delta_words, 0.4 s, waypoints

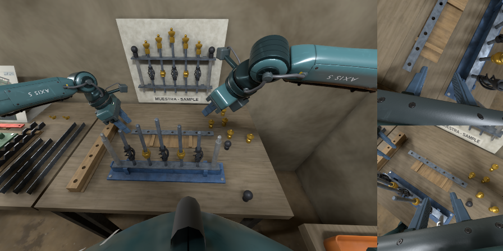R 70 266 360, -34 83 45, 73 -8 68, 40. L -247 403 431, 36 93 9, 22 1 -97, 50. Base. Head 0 43. Camera 561, 0 69 73, 100 0 0

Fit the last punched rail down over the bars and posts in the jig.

R right 67 down 20 away 62 tipnear 3 ccw 15 tipright 4 L right 32 down 67 away 13 cw 13 tipleft 1 B501500500
